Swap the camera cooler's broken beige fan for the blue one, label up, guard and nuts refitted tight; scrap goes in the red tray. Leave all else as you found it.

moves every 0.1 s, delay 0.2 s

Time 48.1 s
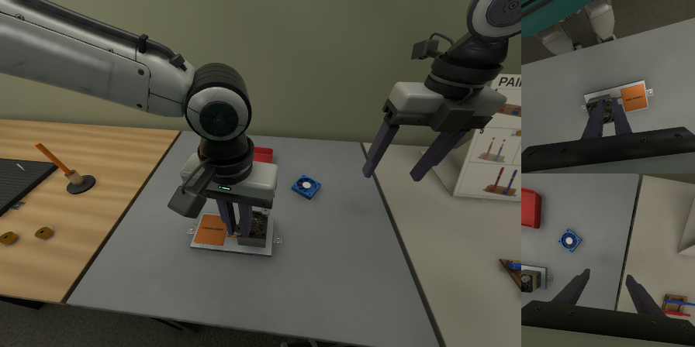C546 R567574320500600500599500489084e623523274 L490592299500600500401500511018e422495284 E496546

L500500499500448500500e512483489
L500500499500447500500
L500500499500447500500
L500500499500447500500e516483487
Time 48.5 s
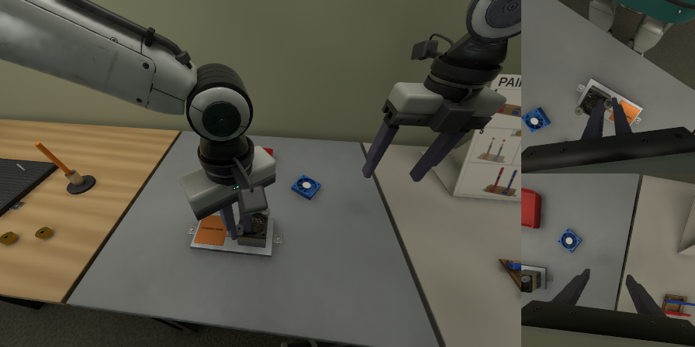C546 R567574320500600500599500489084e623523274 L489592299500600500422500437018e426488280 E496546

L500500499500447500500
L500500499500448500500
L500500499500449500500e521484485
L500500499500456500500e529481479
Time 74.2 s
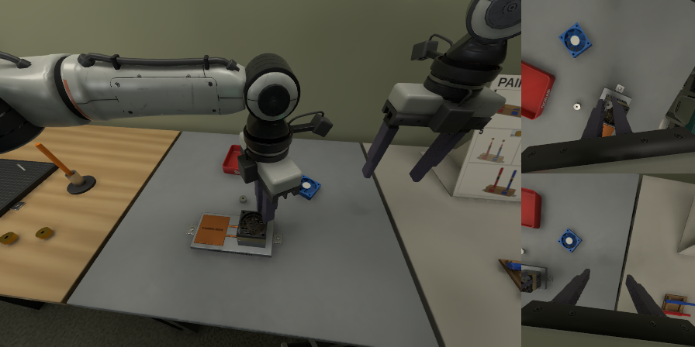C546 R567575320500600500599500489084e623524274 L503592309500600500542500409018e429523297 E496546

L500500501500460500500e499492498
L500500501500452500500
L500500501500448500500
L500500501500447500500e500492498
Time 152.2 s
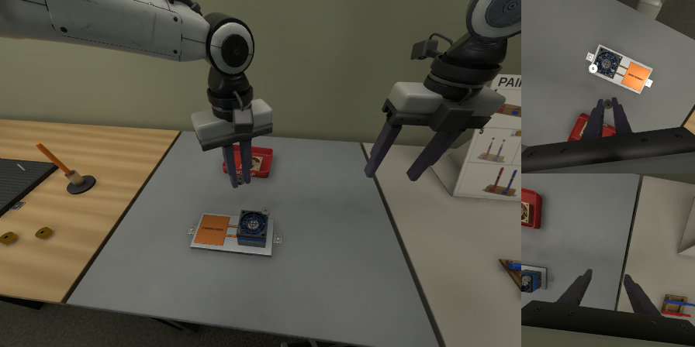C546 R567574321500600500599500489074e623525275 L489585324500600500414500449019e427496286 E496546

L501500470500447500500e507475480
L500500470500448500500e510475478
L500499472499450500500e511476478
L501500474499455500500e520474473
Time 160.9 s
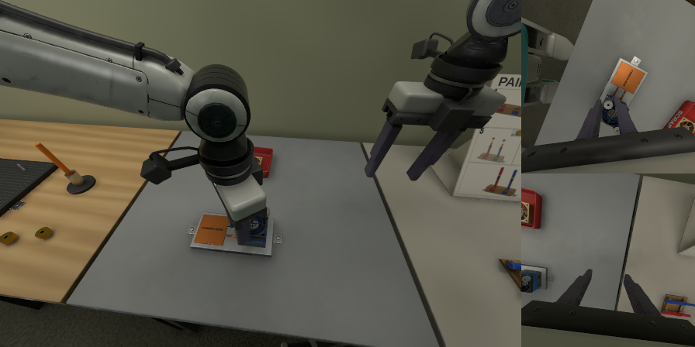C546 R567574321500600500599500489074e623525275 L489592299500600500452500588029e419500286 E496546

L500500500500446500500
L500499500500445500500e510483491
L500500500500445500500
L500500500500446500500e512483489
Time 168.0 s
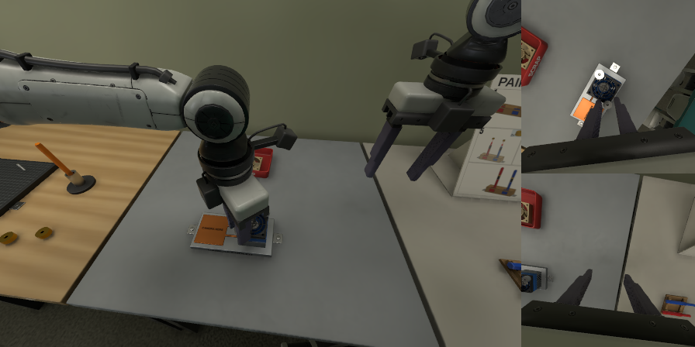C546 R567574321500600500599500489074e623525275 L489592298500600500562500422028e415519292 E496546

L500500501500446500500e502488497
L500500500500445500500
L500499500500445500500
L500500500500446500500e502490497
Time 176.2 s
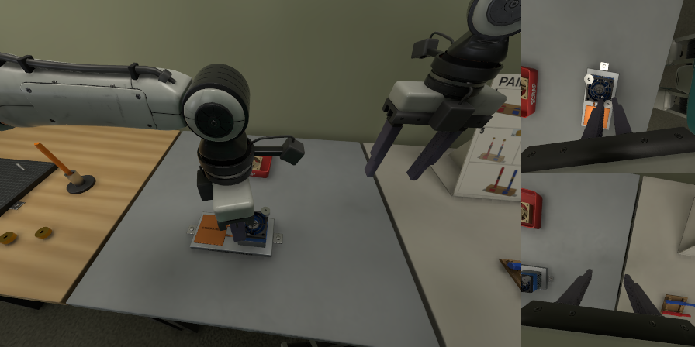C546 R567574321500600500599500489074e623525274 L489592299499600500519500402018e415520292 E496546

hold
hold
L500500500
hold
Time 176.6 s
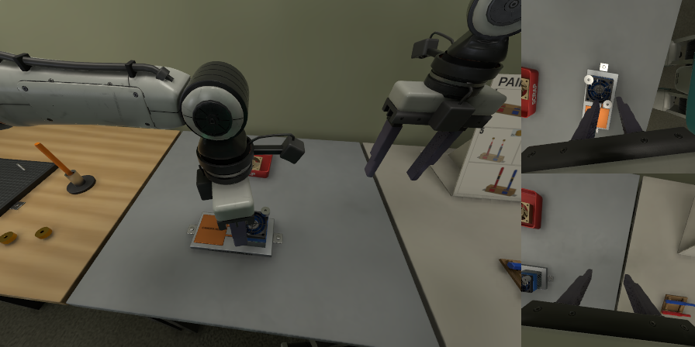C546 R567574321500600500599500489074e623525275 L490591298500600500519500402039e415520292 E496546

L500501500
L500498500
L500493500
L500488500500497500500
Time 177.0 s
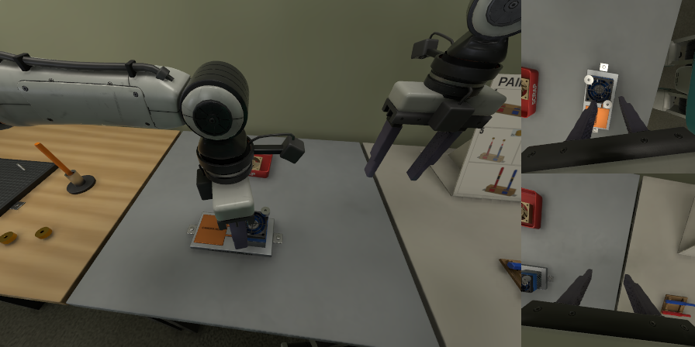C546 R567574321500600500599500489074e623525275 L490591298500600500519500402050e415520292 E496546

L500483500500491500500
L498479501500482500500
L495475502500472500500e497481493
L487473505500464500511e490479489
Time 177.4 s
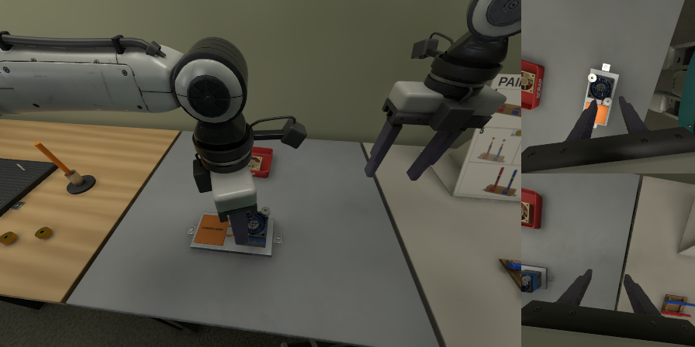C546 R567574321500600500599500489074e623525275 L489585298500600500529500404050e414518292 E496546

L477475509500459500500e483483486
L469477513499456500521e476486483
L465478514499454500500e476487481
L467479513500456501527e478488481
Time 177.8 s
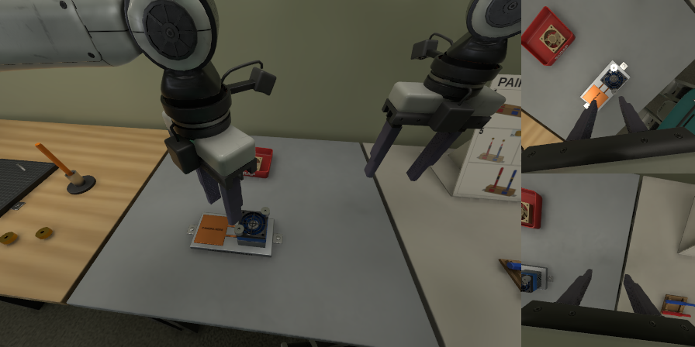C546 R567574321500600500599500489074e623525275 L482574301500600500575500434050e410510287 E496546

L472482511500462501500e483490484
L479486508500472500503e488493488
L486492505500482501500
L493496503500490501500
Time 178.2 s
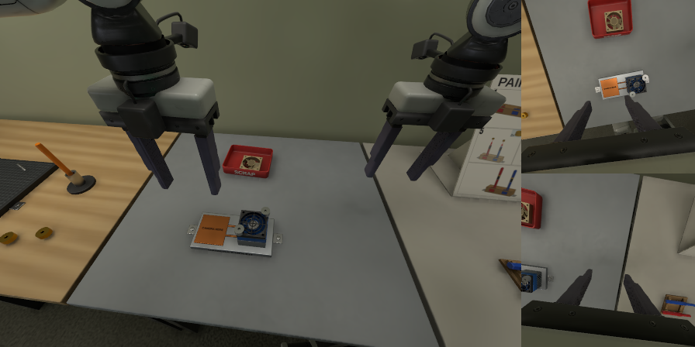C546 R567574321500600500599500489074e623525275 L470567306500600500599500484077e400505279 E496546

hold
hold
L500500500
hold
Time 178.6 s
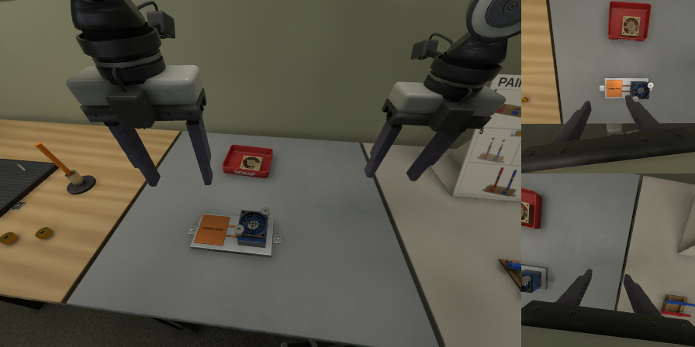C546 R567574321500600500599500489074e623525275 L466564308500600500600500503080e398504277 E496546

hold
hold
hold
hold
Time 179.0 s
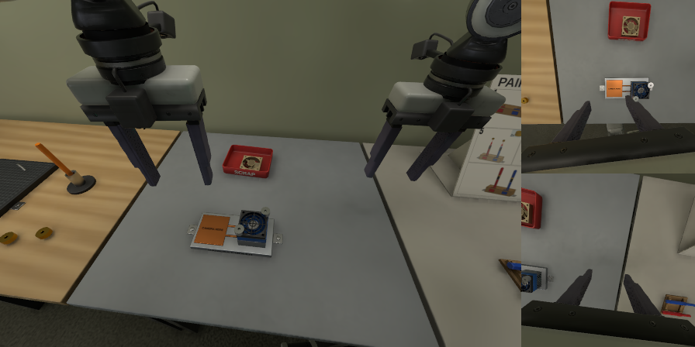C546 R567574321500600500599500489074e623525275 L466564308500600500600500503080e398504277 E496546

hold
hold
hold
hold
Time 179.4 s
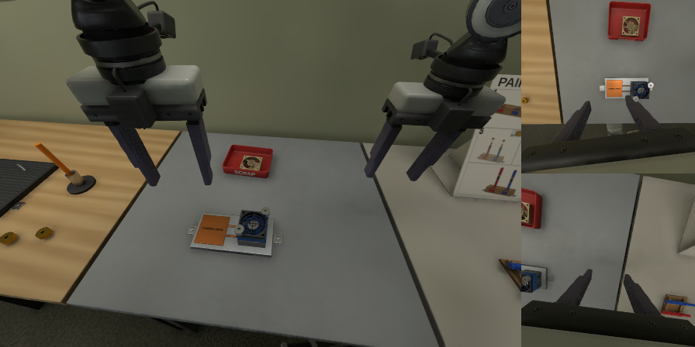C546 R567574321500600500599500489074e623525275 L466564308500600500600500502080e398504277 E496546

done
